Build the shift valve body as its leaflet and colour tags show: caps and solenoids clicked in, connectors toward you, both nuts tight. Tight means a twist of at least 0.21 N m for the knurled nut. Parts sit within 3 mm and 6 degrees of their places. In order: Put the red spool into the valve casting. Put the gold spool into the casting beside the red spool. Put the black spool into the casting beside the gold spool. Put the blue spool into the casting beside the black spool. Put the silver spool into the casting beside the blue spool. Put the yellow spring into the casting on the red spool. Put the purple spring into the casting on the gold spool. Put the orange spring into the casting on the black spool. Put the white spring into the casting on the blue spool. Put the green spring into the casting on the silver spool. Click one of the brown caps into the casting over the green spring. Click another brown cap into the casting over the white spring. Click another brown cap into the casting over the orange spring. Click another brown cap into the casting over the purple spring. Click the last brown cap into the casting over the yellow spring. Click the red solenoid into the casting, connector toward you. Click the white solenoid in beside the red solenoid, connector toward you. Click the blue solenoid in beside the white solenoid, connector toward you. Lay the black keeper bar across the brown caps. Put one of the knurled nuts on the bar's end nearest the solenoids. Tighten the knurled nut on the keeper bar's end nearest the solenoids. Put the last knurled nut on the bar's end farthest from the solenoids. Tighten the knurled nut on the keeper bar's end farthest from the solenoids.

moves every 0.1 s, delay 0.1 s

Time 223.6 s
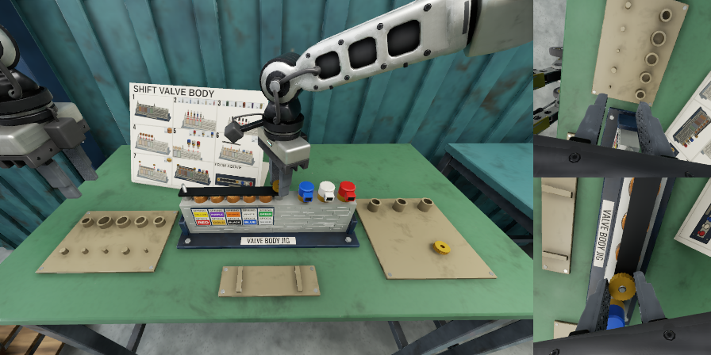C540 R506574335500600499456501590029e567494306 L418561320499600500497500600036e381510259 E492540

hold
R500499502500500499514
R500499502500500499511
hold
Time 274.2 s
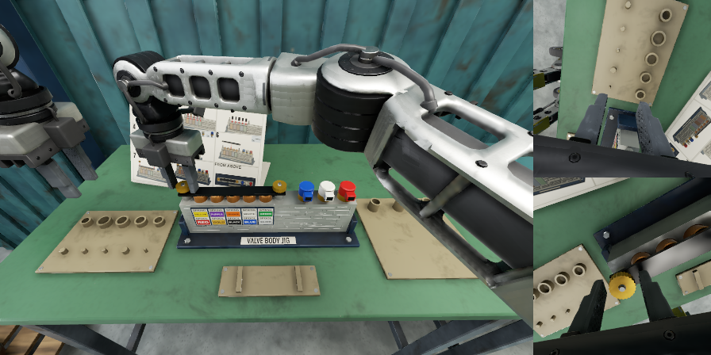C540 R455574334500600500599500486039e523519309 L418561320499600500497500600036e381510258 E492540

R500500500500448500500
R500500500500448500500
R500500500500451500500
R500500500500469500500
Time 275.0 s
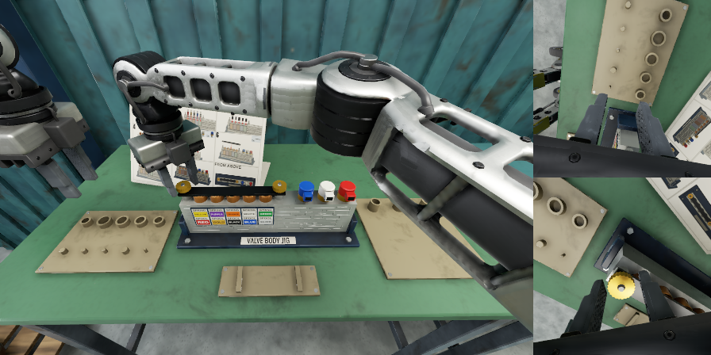C540 R455574334500600500568500573039e523520309 L418561320499600500497500600036e381510258 E492540

hold
hold
R500500501500504499500
R500500501500523499500
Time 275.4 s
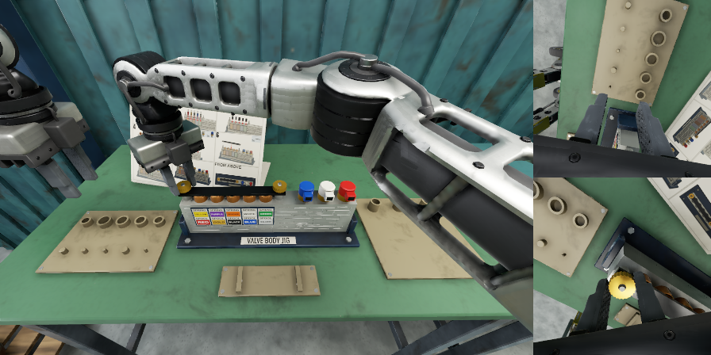C540 R455574334500600500568500573029e523520309 L418561320499600500497500600036e381510258 E492540

R501500501500543500500
R501500501501553500500e501495500
R501500501501555500500
R500500501500555500500
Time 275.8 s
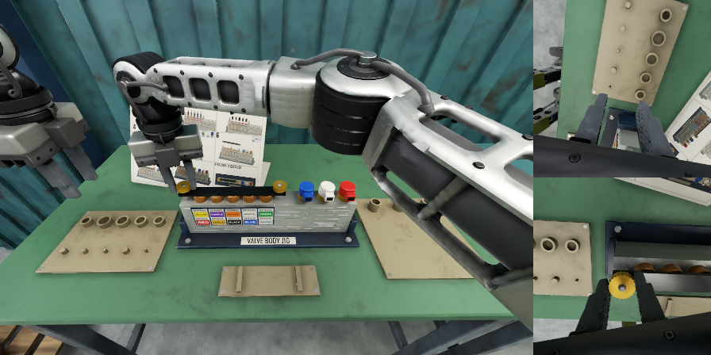C540 R455574334500600500600500509029e523519309 L418561320499600500497500600036e381510259 E492540

R500500501500555500500
R500500501501555500500
R500500501501555500500
R500500501500555500500
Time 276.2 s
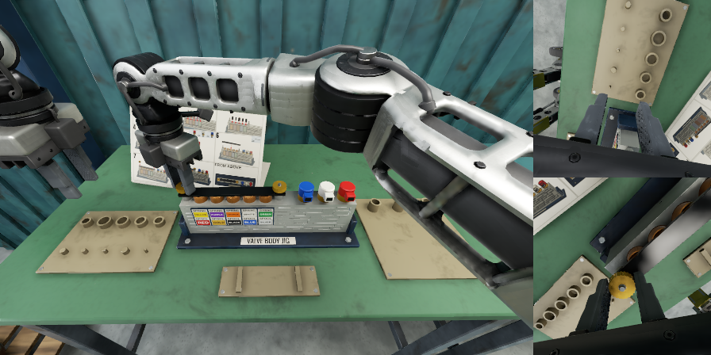C540 R455574334500600500581500441029e523519309 L418561320499600500497500600036e381510258 E492540

R500500501500555500500e499493498
R500500501501555500500
R500500501501555500500
R500500501500555500500
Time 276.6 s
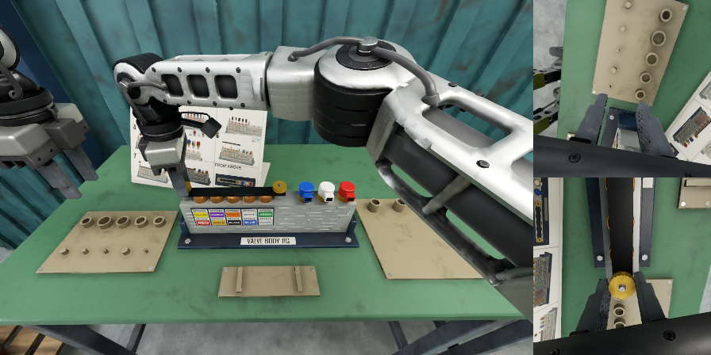C540 R455574334500600500512500401029e522517308 L418561320499600500497500600036e381510259 E492540

R500500501500555500500
R500500501501555500500
R500500501501555500500
R500500501500555500500
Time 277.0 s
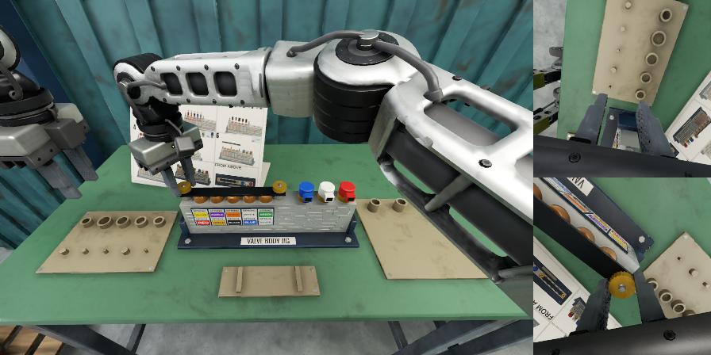C540 R455575334500600500436500423029e522515308 L418561320499600500497500600036e381510259 E492540

R500500501500555500500
R500500501501555500500
R500500501501555500500
R500500501500555500500
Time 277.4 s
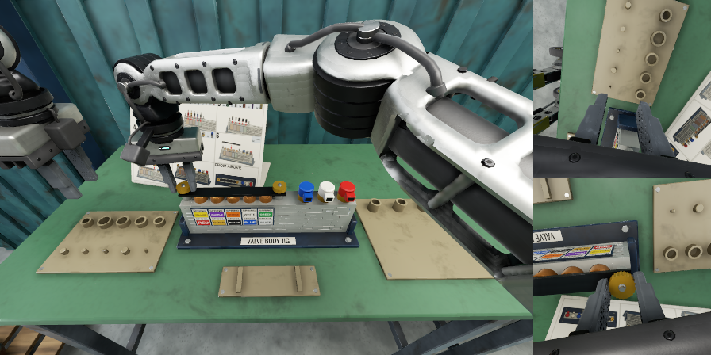C540 R455575334500600500400500495029e522513307 L418561320499600500497500600036e381510258 E492540

R500500501500555500500e496492496
R500500501500555500500
R501500501500555500500
R501499501500555499500
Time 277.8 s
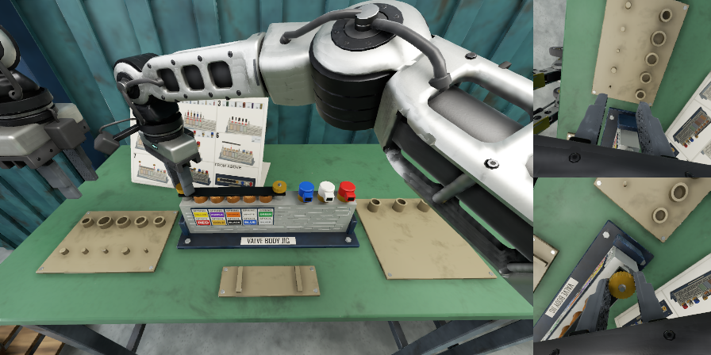C540 R455574334500600500428500569029e521510306 L418561320499600500497500600036e381510259 E492540

R501499501500551499500
R500499501501533500500
hold
R499499501500503500500
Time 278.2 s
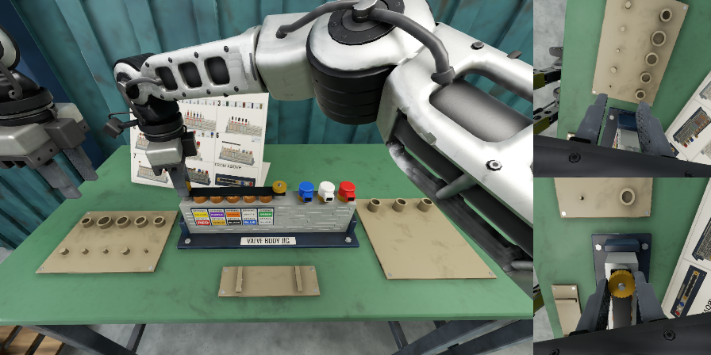C540 R455574334500600500478500598029e520508305 L418561320499600500497500600036e381510258 E492540

hold
hold
R499499501500508500500
R499499501500515500500
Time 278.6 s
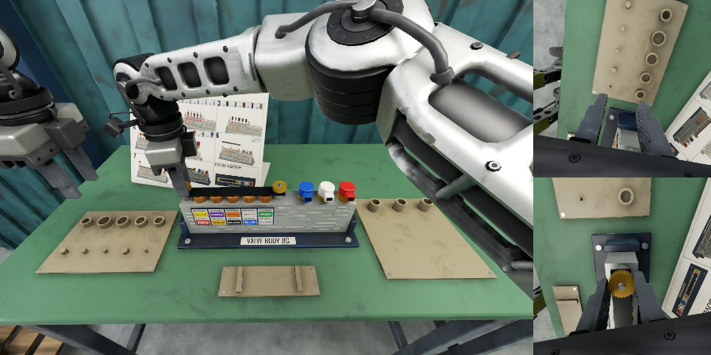C540 R455574334501600500483500598029e520508304 L418561320499600500497500600036e381510259 E492540

R499500501500511501500
R499500501501504501500
hold
hold
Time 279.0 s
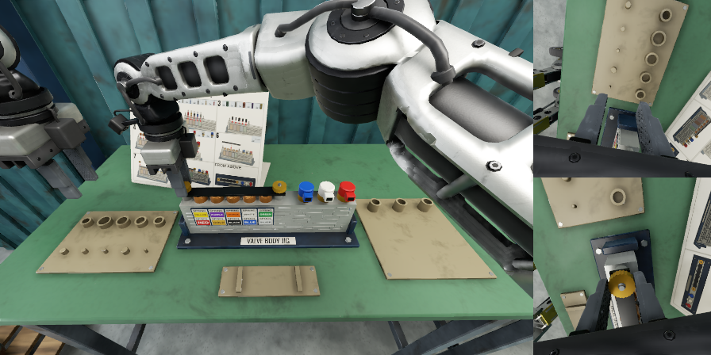C540 R455574334500600500493500600028e520508304 L418561320499600500497500600036e381510259 E492540

R499500501500500500514
hold
hold
hold
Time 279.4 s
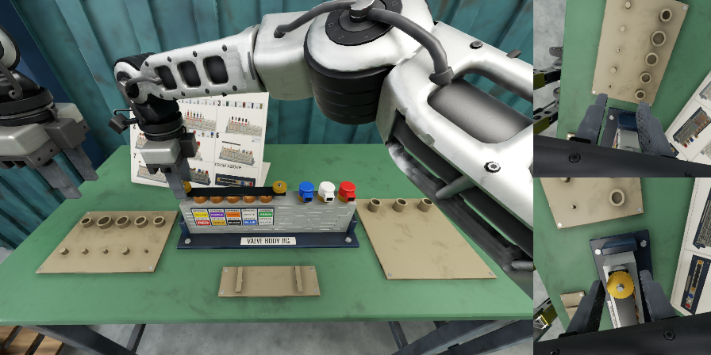C540 R455574334500600500493500600042e520508304 L418561320499600500497500600036e381510258 E492540

R500498499
R500492500
R501485500
R505480499500498500500
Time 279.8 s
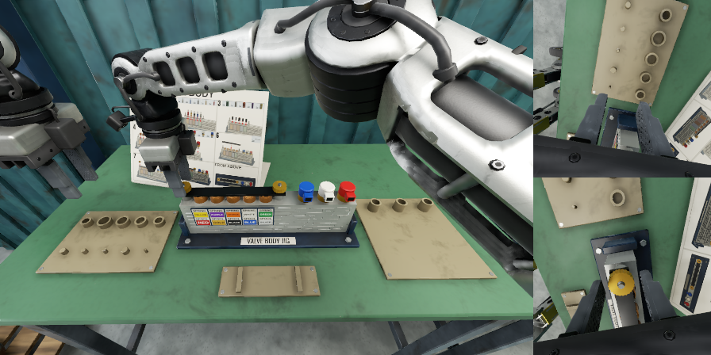C540 R455572334500600500493500600042e520508304 L418561320499600500497500600036e381510258 E492540

R510478497500495500537
R519479495500493500500
R527481493500492500500
R536480492500490500500
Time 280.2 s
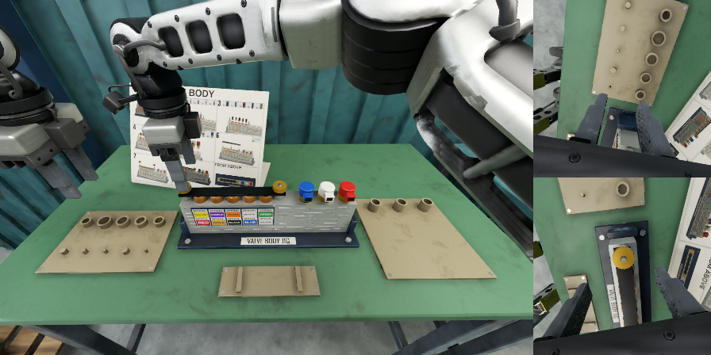C540 R461563332500600500485500599080e526501304 L418561320499600500497500600036e381510258 E492540

R542477490500488500500
R546474489500487500500
R547474488499486499500
R547474488499486499500
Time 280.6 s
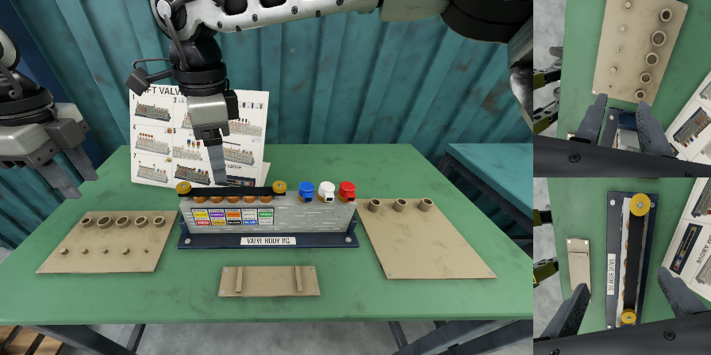C540 R479553328500600501467499595079e545491305 L418561320499600500497500600036e381510258 E492540

R547474489499486499500
R543476490499487499500
R537480491500489500500
R528485493500492500500
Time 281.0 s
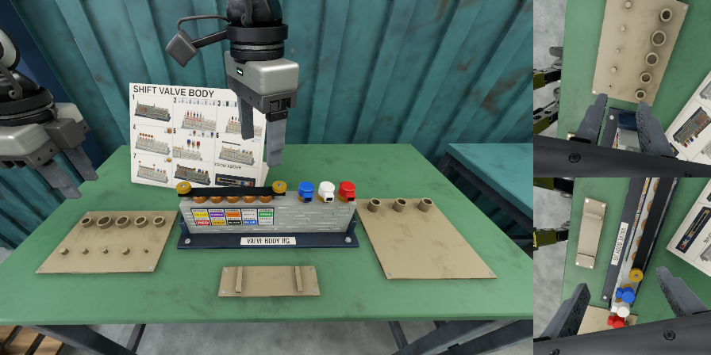C540 R498542324500600500449499586079e565486301 L418561320499600500497500600036e381510258 E492540

R519490496499495499500
R509495498
hold
R500500500500500500500
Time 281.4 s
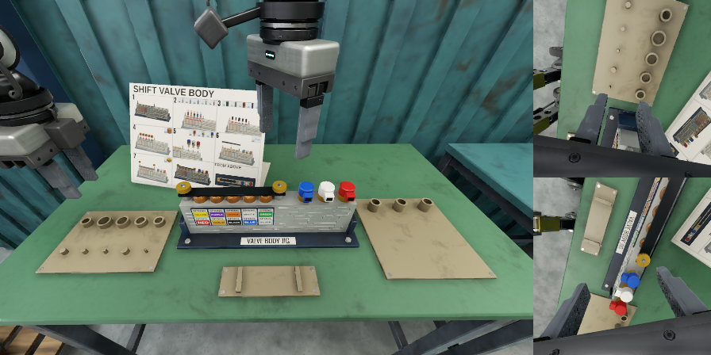C540 R505539322500600500444500583079e574486299 L418561320499600500497500600036e381510258 E492540

hold
hold
hold
hold
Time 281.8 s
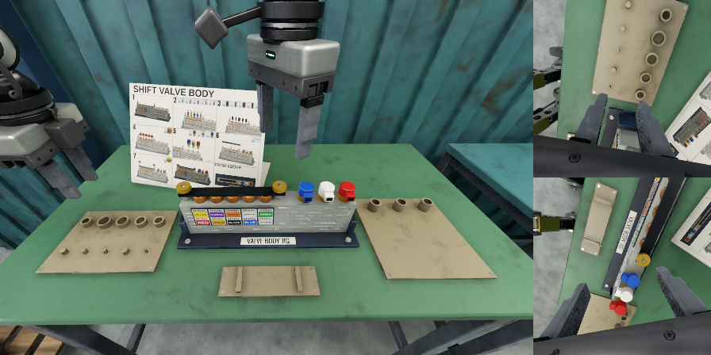C540 R505539322500600500444500583079e574486299 L418561320499600500497500600036e381510258 E492540

hold
hold
hold
hold
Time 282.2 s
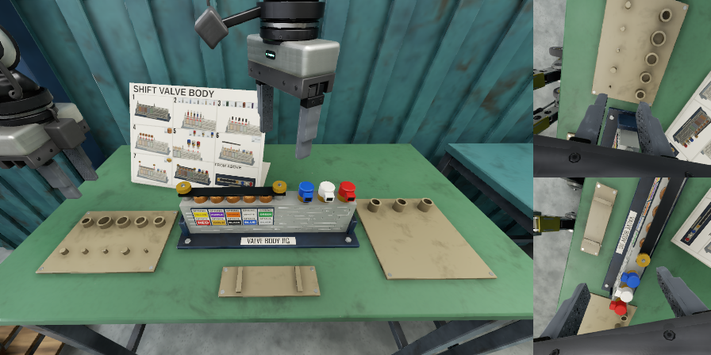C540 R505539322500600500444500583079e574486299 L418561320499600500497500600036e381510258 E492540

done
